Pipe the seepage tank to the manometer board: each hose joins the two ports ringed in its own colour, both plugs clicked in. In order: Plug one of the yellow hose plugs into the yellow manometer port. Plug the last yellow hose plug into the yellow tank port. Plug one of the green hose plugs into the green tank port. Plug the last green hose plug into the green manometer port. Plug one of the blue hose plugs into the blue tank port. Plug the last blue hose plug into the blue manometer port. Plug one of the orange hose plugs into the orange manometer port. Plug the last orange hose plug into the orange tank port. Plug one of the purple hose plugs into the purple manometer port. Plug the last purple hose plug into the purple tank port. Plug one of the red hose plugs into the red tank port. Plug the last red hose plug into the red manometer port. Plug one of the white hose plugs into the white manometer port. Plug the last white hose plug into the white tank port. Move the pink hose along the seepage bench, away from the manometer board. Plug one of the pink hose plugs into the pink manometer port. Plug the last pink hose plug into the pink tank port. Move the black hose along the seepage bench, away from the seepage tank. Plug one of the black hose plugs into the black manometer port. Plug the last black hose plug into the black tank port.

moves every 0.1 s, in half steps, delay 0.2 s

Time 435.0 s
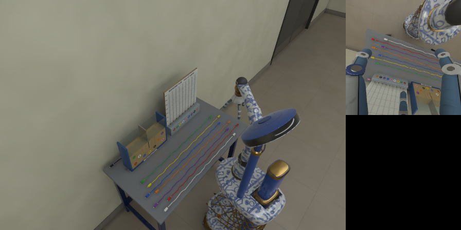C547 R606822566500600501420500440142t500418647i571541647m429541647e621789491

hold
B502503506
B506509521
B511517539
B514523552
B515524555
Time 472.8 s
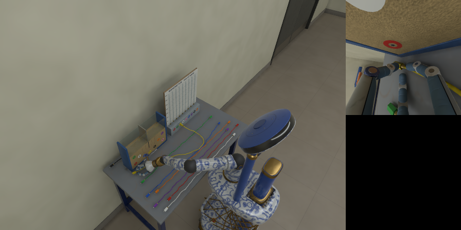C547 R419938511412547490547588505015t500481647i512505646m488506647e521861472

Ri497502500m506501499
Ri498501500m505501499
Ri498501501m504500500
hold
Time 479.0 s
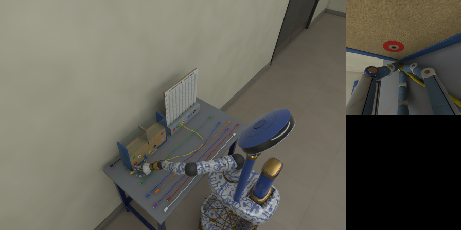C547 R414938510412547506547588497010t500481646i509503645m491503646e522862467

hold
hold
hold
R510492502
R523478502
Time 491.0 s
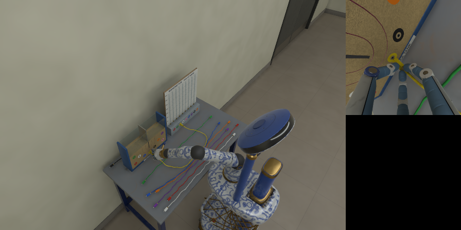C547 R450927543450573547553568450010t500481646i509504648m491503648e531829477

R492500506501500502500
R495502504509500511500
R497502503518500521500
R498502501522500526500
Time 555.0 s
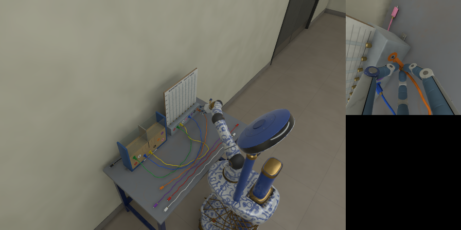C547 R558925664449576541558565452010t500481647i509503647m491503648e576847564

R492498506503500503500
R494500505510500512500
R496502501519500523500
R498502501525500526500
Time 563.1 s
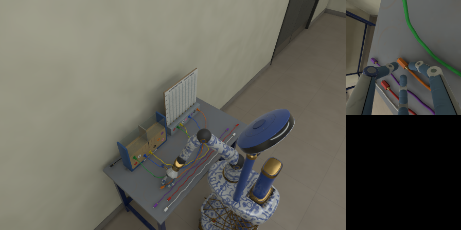C547 R473935479446575460560567544027t500479647i519511647m481511646e542816499

R500510500m500502502
Ri502505501m500504502
Ri502507502m499506503
Rt500502500i490498501m512497501
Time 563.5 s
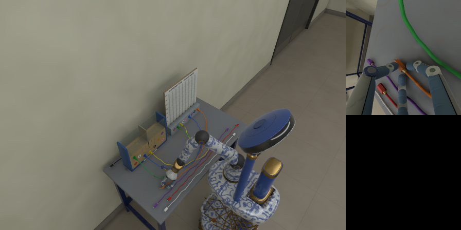C547 R472938479446574460560567544023t500479647i517506645m483506645e539818499

Ri483496497m517496497
Ri485497497m514498497
Ri493502500m506503500
Rt500502500i494503500
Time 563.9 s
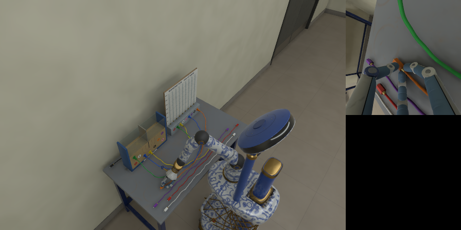C547 R472939479446574461560567544011t500480647i510502645m490502646e539819499

Rt500503499i495503500
Rt500501499m505504499
hold
R499504498
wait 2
R500484500
R500462503500502500500
R505438512501506502500t500499501i494500498m507501498
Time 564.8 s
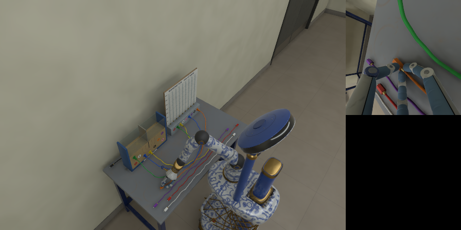C547 R472939479446574461560567544010t500481646i510503646m490502647e539819499

R509422524501512502500i491497497m510498497
R511408535503518500500i489496496m512497496
R513404544503522503500i487496496m513496496
R517420564499526506500i486496495m514497495
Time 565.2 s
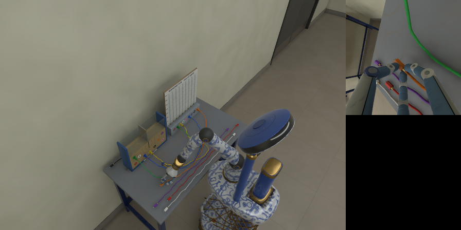C547 R473927482444574464561567542012t500481647i510506648m490506648e548810499

R524442584495532509500m515497495
R524462594491536511500
R521472594491536511500
R517480582492538509500
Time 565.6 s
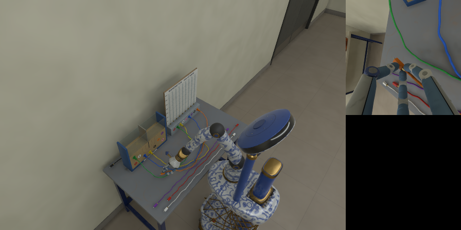C547 R477909498433570477566571525011t500480647i510504649m491504650e565798500

R511484569492542509500
R507484562491542508500
R507484562492542506500
R507484565492542506500
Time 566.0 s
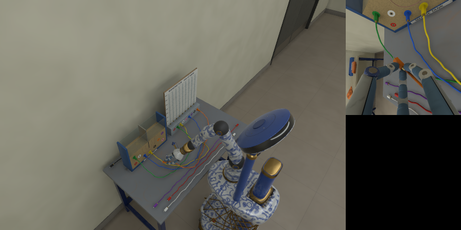C547 R480905515424564493564577501011t500480647i510504650m491504650e569797500

R505484566494544505500
R503482576496544498500
R499478587499542493500
R496478595501542489500
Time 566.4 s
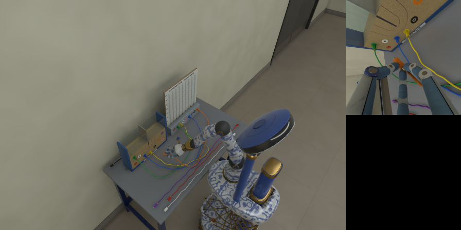C547 R482902528422561511559579480011t500480647i510504650m491504650e570796499

R490486594501540486500
R479518578502534483500
R468548561503528485500
R463560544503522487500
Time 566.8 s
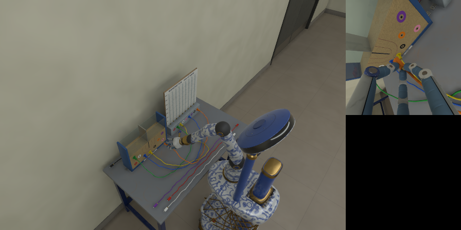C547 R481898550435568535555573460011t500480647i510504650m491504650e565798497

R464556532502516490500
R469542526502510493500
R473530520502506496500
R485514513
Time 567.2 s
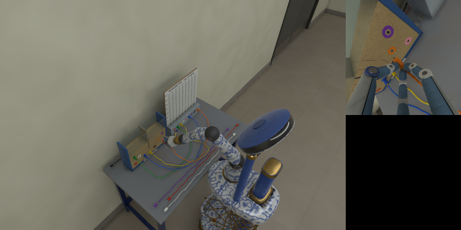C547 R474910559447573543555569452011t500480647i510504650m491504650e550808495

R494506505
R498500501
hold
hold
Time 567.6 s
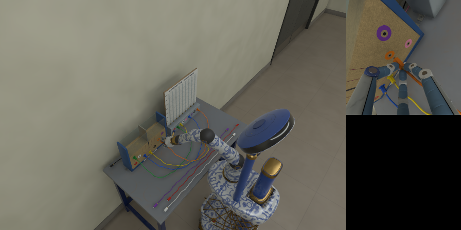C547 R471913562449573545555568452011t500480647i510504650m491504650e547810496

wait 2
R493496504496498495500
R485490507494496492500
R488490510
R492496506
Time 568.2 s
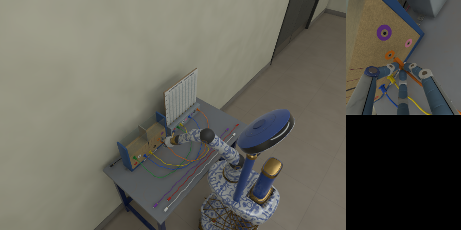C547 R470913562450575543557566451011t500480647i510504650m491504650e548810499

R494500505
R492500506
R491498508
R492500506501500502500
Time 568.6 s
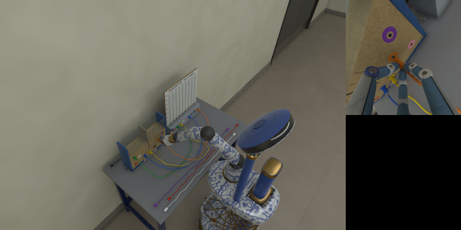C547 R468912564450576542558565451011t500480647i510504650m491504650e547811501

R495502504510500512500
R498504501519500523500
R499502498524500529500e458534415
R498500501526500528500
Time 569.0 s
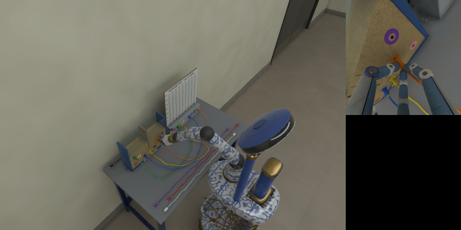C547 R467912564448573544556568453012t500480647i510506650m491505650e546811500

R497498503527500529500
R498500504527500529500
R498500504526500531500
R497502505526502531500
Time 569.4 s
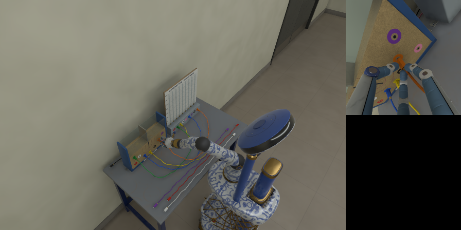C547 R467912564435554554541584466012t500480647i510506650m491506650e538819484

R495500507519502520500
R494500505512500511500
R495498507
hold
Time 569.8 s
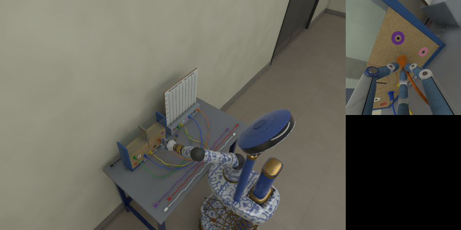C547 R468912564428532562525595480012t500480647i509506650m491505650e531831475

hold
R492500506
R491502508
R488502510
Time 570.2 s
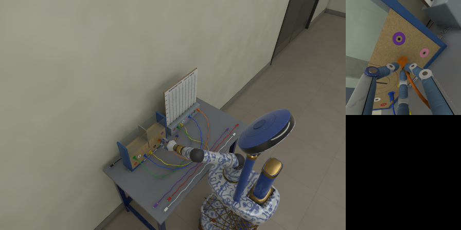C547 R468912564427530562523595481012t500480647i510506650m491505650e530832474

R486500514
R483498517
R480500517
R477500519
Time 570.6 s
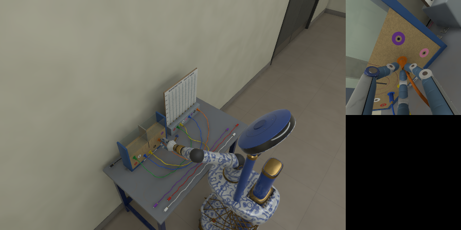C547 R468912564427530562524595481011t500480647i509506650m491505650e530833474

R482500515
R481498518
R483498517
R488498510
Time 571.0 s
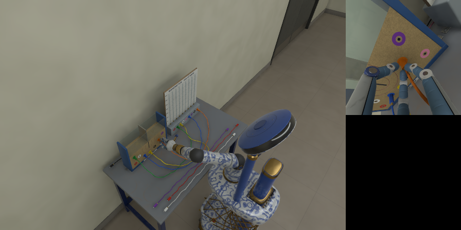C547 R467912565428530562524595481012t500480647i510506649m491505650e529833475

R495498504
R497498503
R500498503
hold
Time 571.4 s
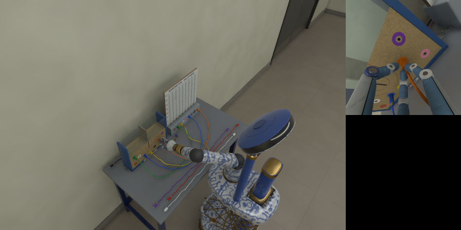C547 R467912565427530562524595481012t500480647i510506650m491506650e530833475

hold
R512492490t500506500i501500497m500501496
R530484477t500500499i509504496m491505495
R551468471497504500500t500497500i513507496m487508495
R562458477493510498500t500495500i510506499m489506499e548434483
